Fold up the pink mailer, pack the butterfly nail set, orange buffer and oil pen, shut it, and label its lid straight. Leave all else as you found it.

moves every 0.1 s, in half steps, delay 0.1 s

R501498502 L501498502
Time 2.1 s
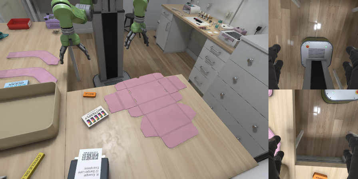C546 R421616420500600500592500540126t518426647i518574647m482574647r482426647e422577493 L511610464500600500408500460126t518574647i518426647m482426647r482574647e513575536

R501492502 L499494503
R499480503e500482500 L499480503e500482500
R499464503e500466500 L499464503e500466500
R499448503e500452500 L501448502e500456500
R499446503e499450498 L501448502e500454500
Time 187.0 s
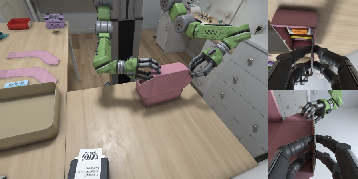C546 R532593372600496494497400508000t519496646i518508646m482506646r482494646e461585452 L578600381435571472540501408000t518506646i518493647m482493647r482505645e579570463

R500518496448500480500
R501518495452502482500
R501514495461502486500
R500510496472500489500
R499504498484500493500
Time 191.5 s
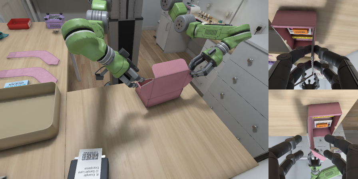C546 R507588353565571526464499593045t518470646i518530646m482530646r482470646e461560412 L578600381435571473540501408000t518505646i518493647m482493647r482506646e579569463

R518514506499502498500t500502500i500498500m500498500r500502500
R535532507496502498500t500508500i500492500m500492500r500508500
R546542510493500497500t500512500i500489500m500489500r500511500
R545540508493500497500t500511500i500489500m500489500r500511500
R540536508495500499500t500502499i500496499m500496499r500504499
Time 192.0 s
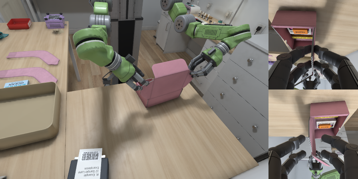C546 R514595354567571524464502593027t518479646i518523646m482522646r482478646e464565414 L578600381435571473540502408000t518505646i518493647m482493647r482506646e579569463

R530528507496500498500t500510496i500486495m500485495r500515495
R518514506t500502500i500497500m500497500r500503500
R505504504t500505499i500494498m500493498r500507498
R499498503498502501500t500511496i500485494m500485494r500515494
Rt500499501i500501501m500501501r500499501
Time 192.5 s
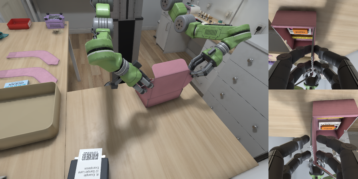C546 R519600355567570523464504593010t518487645i518513644m482512644r482488644e466568416 L578600381435571473540502408000t518505646i518493647m482493647r482506646e579570463

Rt500503499i500494499m500494498r500506498
Rt500497502i500504503m500503502r500497502
Rt500508497i500490496m500489495r500511495
Rt500515493i500480490m500479489r500522489
Rt500517491i500476486m500475485r500526485
Ri500478487m500476486r500524486 Lt500477487i500535475
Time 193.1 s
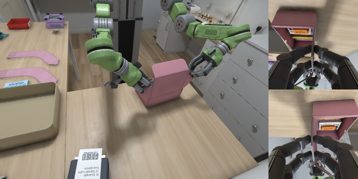C546 R519600355567571522465505594000t518492644i518506643m482507643r482493643e466569417 L578600381435571473540501408000t518506646i518493647m482493647r482506646e579570463

hold
R498498504500502500500i500479488 L499498503499498498500
R497498507500512500500 L499498505497488499500
R497498511501524497500 L497500511495476499500
R496498516501536497500 L494500518493462497500
R496498521501546497500 L491498520492452498500
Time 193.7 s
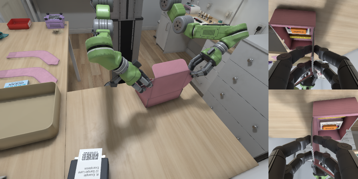C546 R519600355569570517473504596000t518492644i518505643m482506643r482493643e465572420 L578600381438570466547500412000t518506647i518493646m482493647r482506646e577573467

R496498524501552497500 L488498519495446499500
R497500523500554496500 L485500518496444500500
R500502523496554493500 L482502516494442501500
R501504525495554491500 L480504517492442502500
R502506529492552491500i500481489 L478504518489444502500t500476486i500533477m500532480
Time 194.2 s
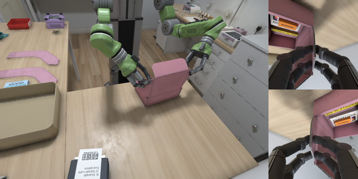C546 R519600359571568484517505598000t518492644i518505642m482507643r482494643e463584441 L576600385461569439582495443000t518506647i518494646m482493647r482506646e565585486

R504506530491552489500 L475506517487444501500
R506508529492552486500 L473508517484444500500
R508510528491554485500 L473510517482444501500
R508512528490552483500 L473510514482446504500
R509512527490552483500 L474512511482446504500e487512559
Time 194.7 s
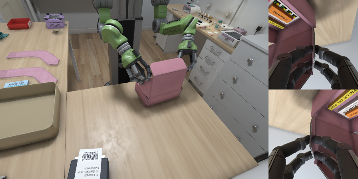C546 R519601365561560448560508580000t518492644i518504642m482507643r482494643e461592466 L571601388497561421599491489000t518506647i518494646m482493647r482506646e552591507

R510512524490552480500 L475512508480446505500
R510514524489550478500 L475514508477448505500
R508516525485544476500 L476516510472454503500
R504520526478536476500 L477520516468462501500
R499524526472522477500 L482526520463476497500
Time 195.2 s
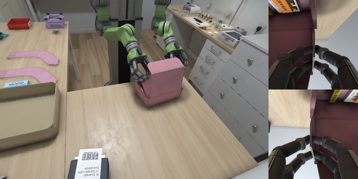C546 R520603371540545420589502546000t518492644i518504642m482507643r482494643e453594482 L566603391532546417594497535000t518506647i518494646m482493647r482506646e551593518

R494528525467510480500i500482490m500475485 L486528523462488491500
R491528524466502483500 L489530521466498486500
R491526520468498486500 L493528519470502485500
R492526514472496489500 L497526514475502485500
R495526510476496491500 L498526513478502487500
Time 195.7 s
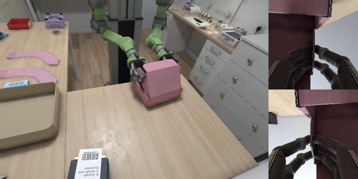C546 R518609376537517409593498537000t518492644i518505642m482507643r482494643e444594491 L563609396543517411590502544000t518506647i518494646m482493647r482506646e554594526

R496524509479496492500 L497524511479502489500
R498516508482496494500 L498516508484502493500
L499506503492502495500
R500500500497500499500 L500500500
L500500500500500500500
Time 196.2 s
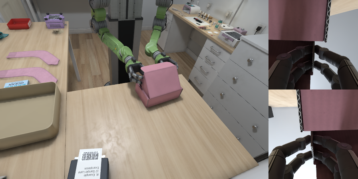C546 R518613378541500409591499541000t518492644i518505643m482506643r482493643e443594492 L562613398542500409591501542000t518506647i518494646m482494647r482506646e555595527

hold
Rt500514493i500483491m500478487r500522487
Rt500506497i500492496m500490495r500511495
Rt500499500i500500501m500500501r500500501 L500498500
Rt500499500i500501500m500501500r500499500
Rt500499500i500502500m500502500r500499500
Rt500499499i500502499m500502499r500499499
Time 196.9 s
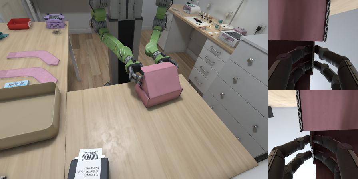C546 R518613378541500409591499540001t518489644i518507643m482508644r482491644e443594492 L562613398542500409591501542000t518506647i518494646m482493647r482506646e555595527

Rt500497500i500504500m500504500r500497500
Rt500487501i500513502m500513501r500486501
Rt500482502i500520503m500519503r500480502
Rt500480502i500523503m500521502r500479502
Rt500488501m500515502
Rt500494501i500510501m500509501
